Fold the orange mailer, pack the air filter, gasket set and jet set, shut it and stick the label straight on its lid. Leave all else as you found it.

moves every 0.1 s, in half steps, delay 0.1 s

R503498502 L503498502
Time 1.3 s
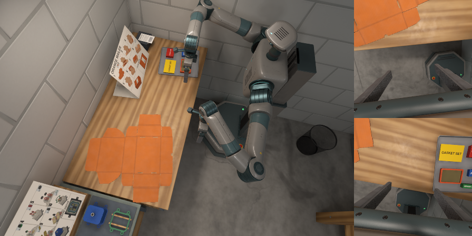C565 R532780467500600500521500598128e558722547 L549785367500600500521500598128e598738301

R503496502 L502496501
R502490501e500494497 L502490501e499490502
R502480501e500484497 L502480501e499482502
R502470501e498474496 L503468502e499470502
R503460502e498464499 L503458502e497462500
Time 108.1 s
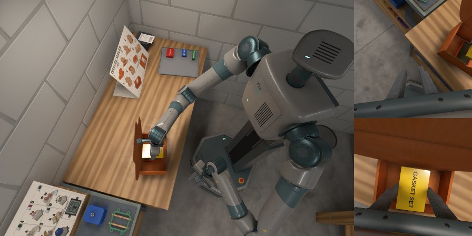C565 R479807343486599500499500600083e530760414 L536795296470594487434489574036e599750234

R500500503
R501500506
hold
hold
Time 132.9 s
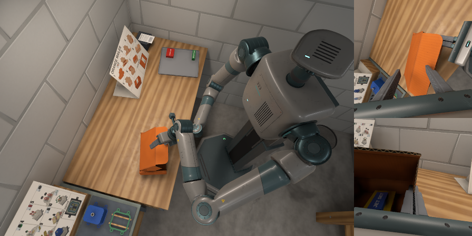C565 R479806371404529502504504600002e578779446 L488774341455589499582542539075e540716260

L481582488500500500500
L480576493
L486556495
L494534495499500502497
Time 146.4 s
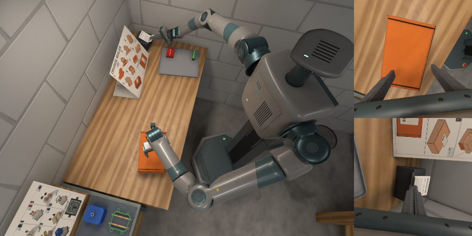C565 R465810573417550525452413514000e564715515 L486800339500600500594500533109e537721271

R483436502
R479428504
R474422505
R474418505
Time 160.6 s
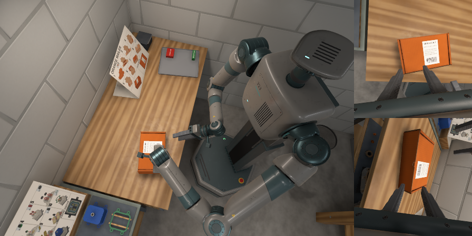C565 R513800362418558501442418501050e578779444 L487784322492598518501482598060e551723248

hold
hold
hold
hold
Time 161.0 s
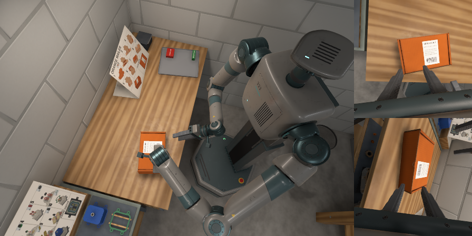C565 R513800362418558501442418501050e578779444 L487784322492598518501482598060e551723248

hold
hold
hold
hold
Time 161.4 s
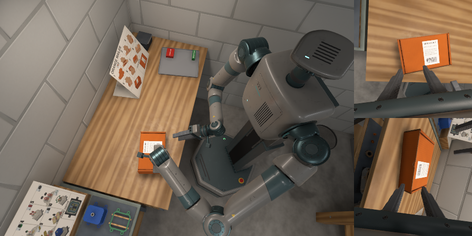C565 R513800362418558501442418501050e578779444 L487784322492598518501482598060e551723248

done
